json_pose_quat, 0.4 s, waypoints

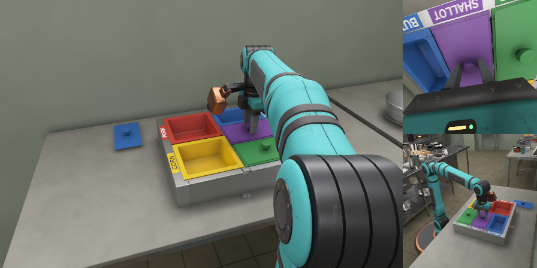R 592 -187 107, 0 0 -100, -100 3 0, 39. Camera -59 189 585, 79 -25 -57, -31 -95 -1
{"arm": {"position": [0.592, -0.187, 0.107], "rotation": [0.001, 0.697, -0.717, 0.001], "gripper": 0.039}}

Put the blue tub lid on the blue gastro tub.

{"arm": {"position": [0.592, -0.185, 0.117], "rotation": [-0.001, 0.697, -0.717, 0.001], "gripper": 0.046}}
